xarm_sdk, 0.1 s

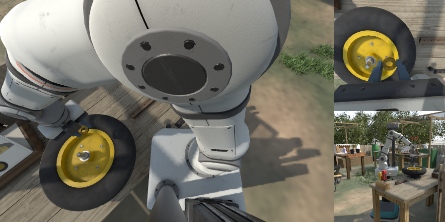R 119 453 247, 1 0 -100, 79 -61 1, 33. Base. Head 2 66. Camera -17 152 736, 41 1 -91, 3 -100 0
arm.set_servo_cartesian([119.3, 452.7, 246.5, 179.4, -0.4, 52.5])
arm.set_gripper_position(255)
base.move(0.0, 0.0, 0.0)
head.move(2.0, 66.1)

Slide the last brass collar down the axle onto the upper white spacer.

arm.set_servo_cartesian([71.8, 472.0, 259.1, 179.7, -0.3, 52.5])
arm.set_gripper_position(207)
